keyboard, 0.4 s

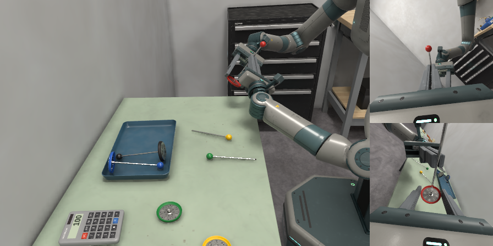R 171 485 1115, -49 34 -80, -78 -57 24, 66. L 232 403 1103, 7 -26 96, 80 59 10, 4. Camera 609, -4 52 85, 100 7 0

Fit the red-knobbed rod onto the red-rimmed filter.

R> x10 L> a3 f4 w1 x4
